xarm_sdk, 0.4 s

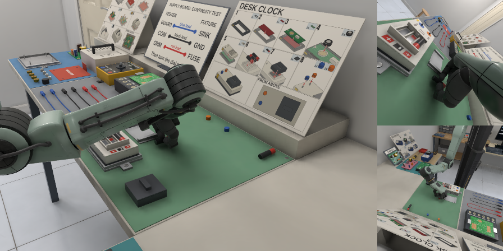R 332 442 8, 1 28 -96, -83 55 15, 2, tips 22 39 128, 25 67 130, 8 53 81, -13 49 72. Base. Camera 712 -220 439, -38 80 -45, 90 43 0
arm.set_servo_cartesian([331.9, 442.0, 7.5, 171.4, 13.5, -125.5])
arm.set_gripper_position(11)
arm.move_thumb(22.4, 39.5, 128.1)
arm.move_index(24.6, 67.4, 130.4)
arm.move_middle(8.0, 52.8, 81.2)
arm.move_ring(-13.4, 48.7, 72.3)
base.move(0.0, 0.0, 0.0)

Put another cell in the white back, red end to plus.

arm.set_servo_cartesian([319.5, 423.0, 53.2, 172.4, 13.7, -138.0])
arm.set_gripper_position(0)
arm.move_thumb(23.3, 47.0, 124.8)
arm.move_index(25.8, 61.2, 126.9)
arm.move_middle(8.0, 53.9, 76.2)
arm.move_ring(-13.5, 50.5, 67.8)
base.move(0.1, 0.0, 0.0)
